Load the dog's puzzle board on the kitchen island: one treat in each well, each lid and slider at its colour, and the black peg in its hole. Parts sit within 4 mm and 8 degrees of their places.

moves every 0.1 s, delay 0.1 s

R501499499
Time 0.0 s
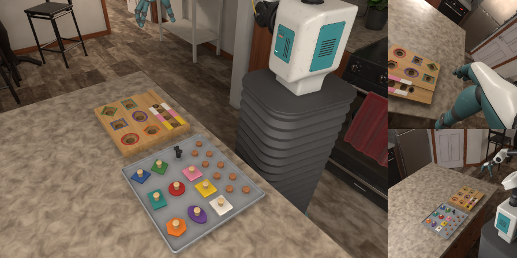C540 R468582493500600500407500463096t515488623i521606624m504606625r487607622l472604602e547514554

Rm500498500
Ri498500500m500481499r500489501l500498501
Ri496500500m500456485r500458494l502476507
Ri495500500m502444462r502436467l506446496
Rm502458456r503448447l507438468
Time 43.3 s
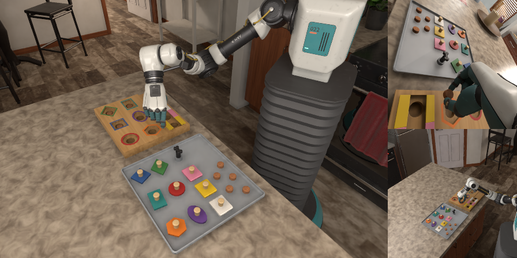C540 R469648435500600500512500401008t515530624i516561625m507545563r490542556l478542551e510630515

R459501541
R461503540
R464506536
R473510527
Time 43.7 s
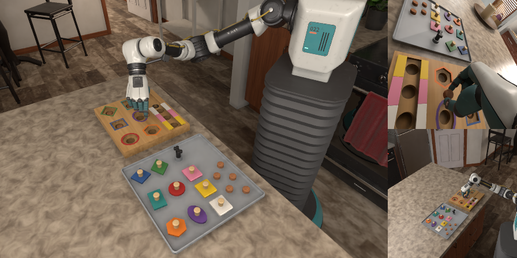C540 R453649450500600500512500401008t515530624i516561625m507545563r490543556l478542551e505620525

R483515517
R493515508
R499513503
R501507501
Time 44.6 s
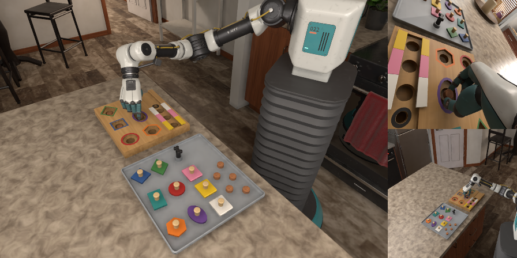C540 R448657454500600500512500401008t515530624i515562625m507545563r490543556l478542551e505621526

Rt500498500i500502500
R501497500t500496500i500504500
R501491501t500496500i500505500
R503485499t500497500i500504500m500500501r500499501l500500501
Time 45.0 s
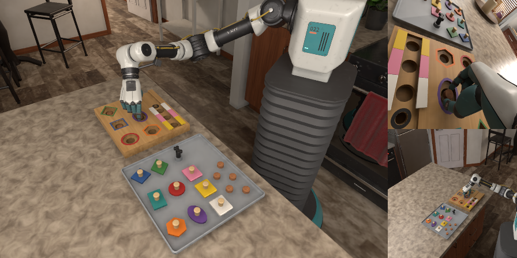C540 R448656454500600500512500401014t515526624i515565625m507545563r490543556l478542551e505620526

R511480493i500503500m500499505r500498504l500498504
R522479485t500499500i500503500m500499506l500499503
R534482475500501500500m500500506r500498506l501498505
R543488467m499500506r500500504l501500503
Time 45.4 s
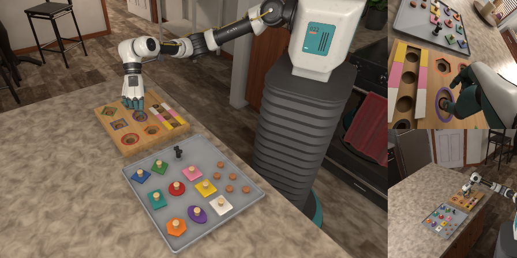C540 R455649449500600500511500401017t515525624i515569625m507544568r490541560l478540555e505620527

R548493462500502500500m499500505r500500504l500500503
R548496461m500500502r500500502l500500502
R548497461500502500500m500500502r500500502
R548497462r500500502l501500501
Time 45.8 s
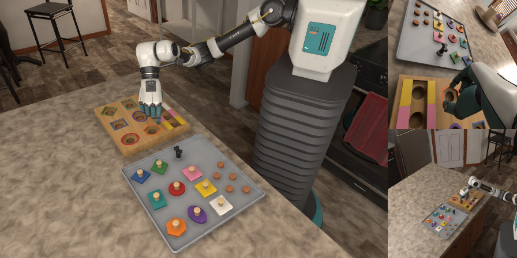C540 R473648434500600500509500400017t515524624i516570625m506544573r490541564l478540558e511631517

R548498463500502500500l501500501
R549499462m500500501r500499501
R549499462500502500500
R549498462l500499501
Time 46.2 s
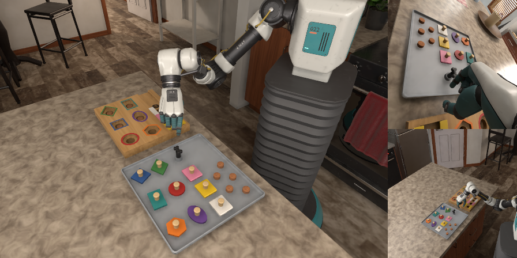C540 R492648420500600500507500400017t515524624i516570625m506544574r490540566l479540559e525644497

R549499462500501500500
R548500462500501500500
R547503464500502500500
R544505467
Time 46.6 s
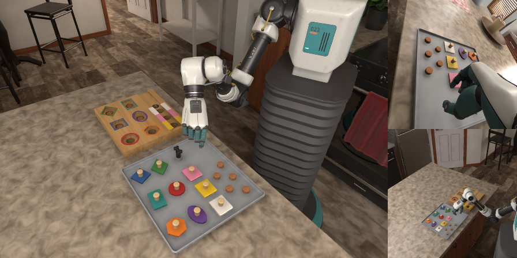C540 R510648405500600500505500400017t515524624i516570625m506544574r490540566l478539560e547649475

R536508474
R526509480500501500500
R515511489
R508511495
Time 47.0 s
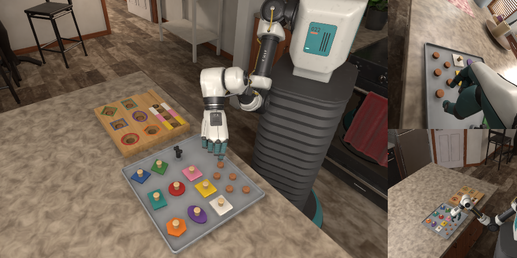C540 R522653396500600500503500400017t515524624i516570625m506544574r490540566l478539560e562649467

R503507499
R502502500
hold
hold
R501504499
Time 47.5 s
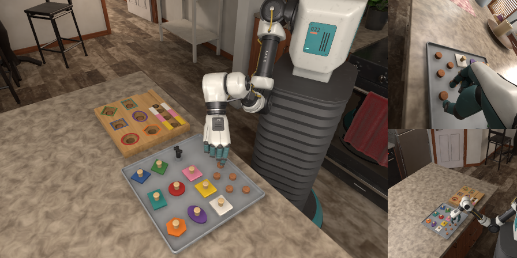C540 R522655396500600500503500400017t515524624i516570625m506544574r490540566l478539560e563650467

R501509499
R501513500
R501512500
R501510500
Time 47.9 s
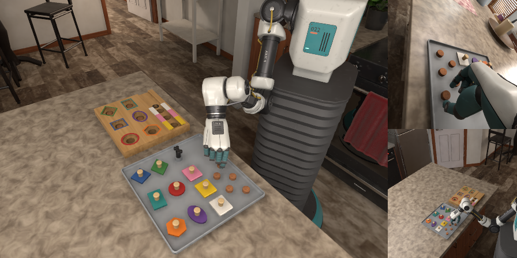C540 R522660396500600500503500400017t515524624i516570625m506544574r490540566l478539560e564651469

R501506500
R501502500
hold
hold
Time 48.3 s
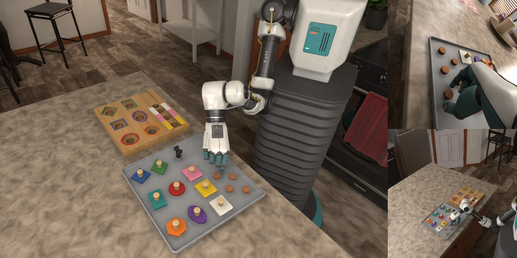C540 R522661396500600500503500400017t515524624i516570625m506544574r490540566l478539560e564652470

hold
Rt500504500i499496500
hold
Ri500496500
Rt500503500i500495500
Ri500495500
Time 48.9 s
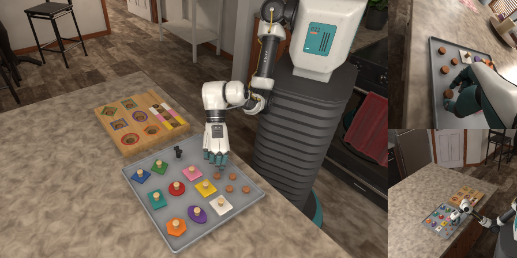C540 R522661396500600500503500400011t515528624i515565625m506544574r490540566l478539560e564652470

Rt500503500i500495500
Rt500500501
Rt500503500i500496499
Rt501507498i501492497m500500497r500501498l501501498
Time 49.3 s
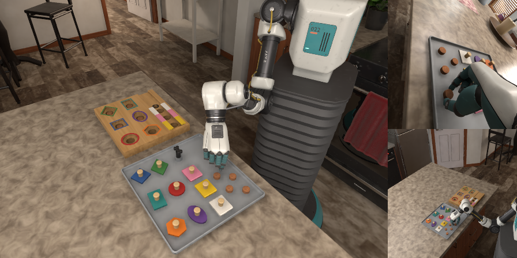C540 R522661396500600500503500400009t515529625i515562626m506544574r490540566l478539560e564652470

Rt501511496i502490496r500500497
R502495500m500500497l501501497
R502489500t501512497i502490497m500500497r500500497
R499481503500499501500m500500497r500500497l500500498
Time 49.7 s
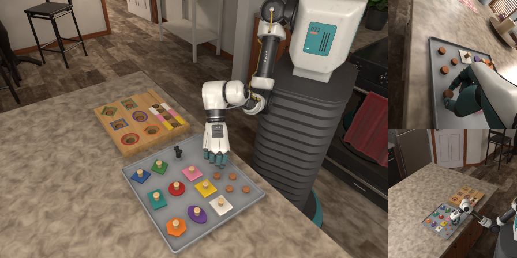C540 R522660396500600500503500400007t515530624i516561625m506544571r490540563l479540557e564652469

R494474509500497501500m500500497r500500497l500500498
R486472520500495500500i501489497m500500497r500500497l500500498
R478475531500492500500
R471482540500489500500m500500497r500501497l500501498
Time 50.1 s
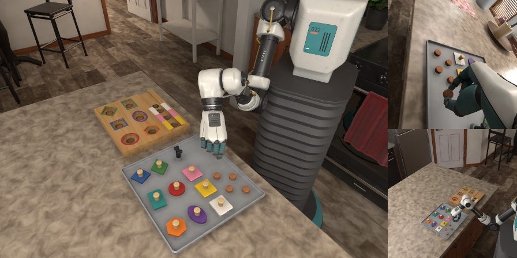C540 R517651402500600500509500400007t515531624i516562625m506544567r490540559l479540554e554650472

R468488543500487500500
R467493544500487499500m500500497l500501498
R467495544500488499500
R469497544500488499500m500501498r500501499l500501498
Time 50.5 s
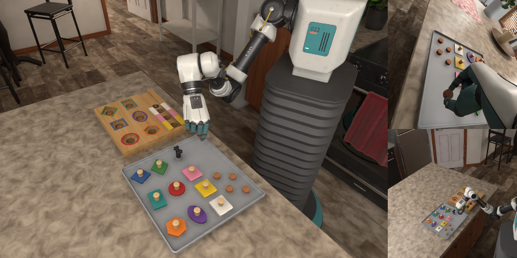C540 R503648419500600500526500403007t515531624i515561625m507544564r490541557l478541552e528647495

R468498544500487500500
R468498544500487500500
R467498544500487500500r499501499
R468498543500488500500
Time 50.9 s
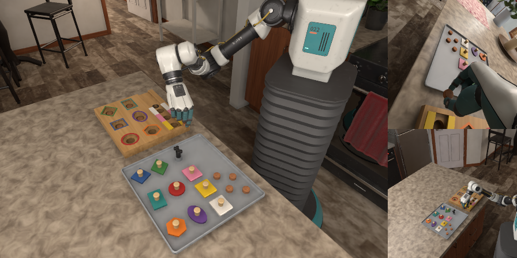C540 R490648436499600500542500409008t515531624i515561625m507545563r490542556l478542551e512632520

R467499544500488500500
R467500543500488499500
R467501544500487499500
R469504541500488500500
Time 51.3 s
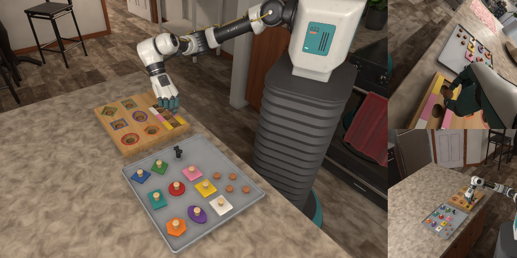C540 R476648453500600500557500418008t515531624i515561625m507545563r490542556l478542551e505616534

R472507538500489500500
R479511529500492500500
R487515518501495500500
R496515508501497501500
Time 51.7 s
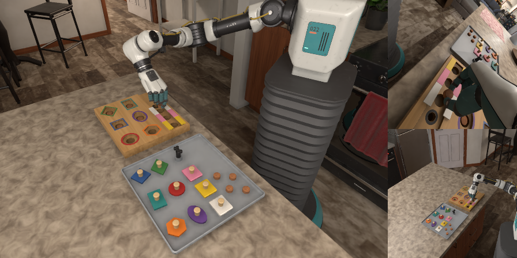C540 R467653465500600500566499425008t515531624i515561625m507545563r490542556l478542551e504612537

R500512502
R501506501
hold
hold
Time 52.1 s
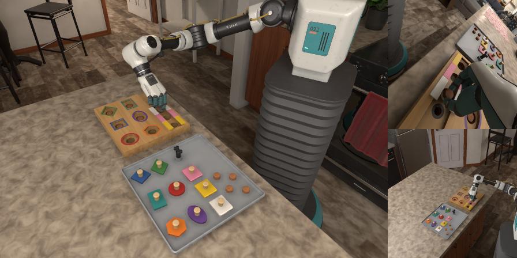C540 R466656466499600500567500426008t515531624i515561625m507545563r490542556l478542551e504614536

hold
R502499499t501506499i501495499
R502500499t500501500i500499500
Rt500498500i500502500
R501498500t500496500i500504500
R501492500t500494500i500507500m500500502r500499502l500499501
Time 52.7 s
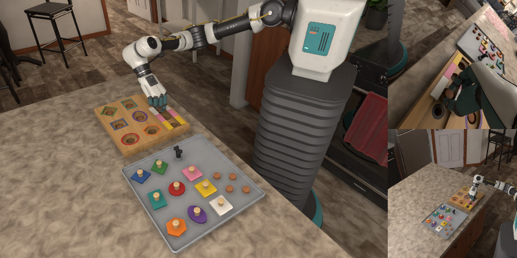C540 R466657466499600500567500426010t515529624i515563626m507545563r490542556l478542551e505614536

R502486498m500500504r501497503l501497503
R507480491500503500500t500497500m500498508r500498506l500499504
R513479482500505500500m500498508r500499504l501499503
R521482470500509500500m500499506r500500503l501499506
